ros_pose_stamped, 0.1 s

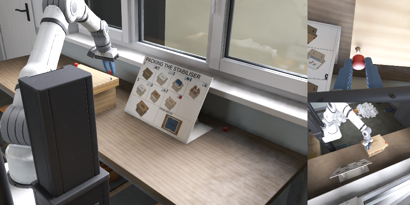R 423 -588 218, 7 -28 -96, 97 26 0, 21. Base. Camera -753 320 758, 63 -65 -44, -72 -70 1
pose: {position: {x: 0.4228, y: -0.5884, z: 0.2178}, orientation: {x: 0.603, y: 0.784, z: -0.091, w: 0.117}}
gripper: {position: 0.0206}
base: {forward: 0.0000, left: 0.0000, turn_left: 0.000}

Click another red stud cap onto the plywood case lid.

pose: {position: {x: 0.4227, y: -0.5883, z: 0.2052}, orientation: {x: 0.602, y: 0.784, z: -0.091, w: 0.117}}
gripper: {position: 0.0003}
